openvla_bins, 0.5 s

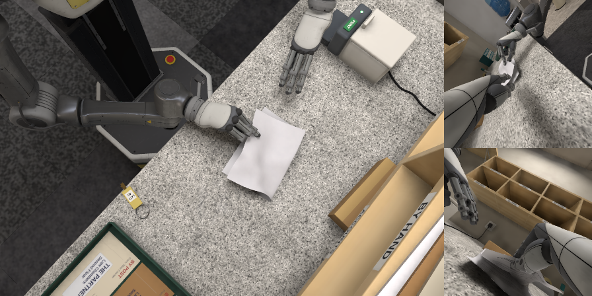R 80 -35 920, 75 49 44, 48 5 -88, 0, tips 17 42 136, 19 55 135, 7 48 68, -11 47 60. L 221 -238 979, 22 38 90, 49 -84 23, 39, tips 31 -105 101, 29 -155 105, 5 -166 110, -19 -157 105. Camera 953, -1 -23 -97

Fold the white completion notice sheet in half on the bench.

117 125 134 130 126 129 0 128 128 128 128 128 128 128 128 128 128 128 128 128 128 128 128 128 128 96 128 128 128 128 128 128 128 128 128 128 128 128
